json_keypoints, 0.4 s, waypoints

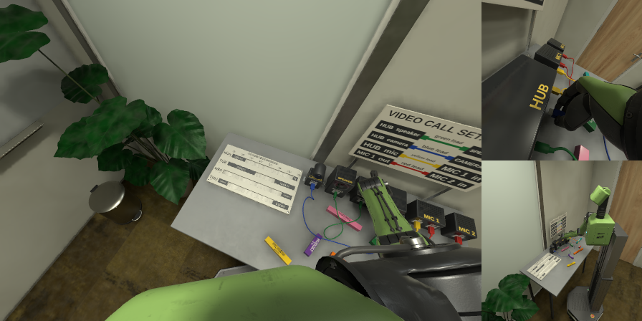R 294 -593 35, 6 -9 -99, -66 -75 3, 11, tips 15 33 124, 25 58 126, 6 61 125, -10 44 56. Base. Head -9 57. Camera 122 -12 845, 53 -8 -84, -15 -99 0
{"arm": {"points": [287.6, -582.5, 154.6, 304.8, -581.5, 34.8, 284.2, -605.0, 35.7], "thumb": [14.6, 33.2, 124.4], "index": [24.8, 57.9, 125.6], "middle": [6.2, 61.0, 125.3], "ring": [-9.8, 43.7, 56.1]}, "base": [0.0, 0.0, 0.000], "head": [-0.150, 1.000]}

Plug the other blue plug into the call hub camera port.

{"arm": {"points": [292.4, -587.1, 154.5, 306.5, -590.4, 35.0, 293.1, -605.7, 35.5], "thumb": [17.7, 56.5, 115.3], "index": [21.4, 44.4, 119.8], "middle": [5.9, 51.8, 121.3], "ring": [-9.8, 43.7, 55.1]}, "base": [0.1, 0.0, -0.001], "head": [-0.148, 1.000]}
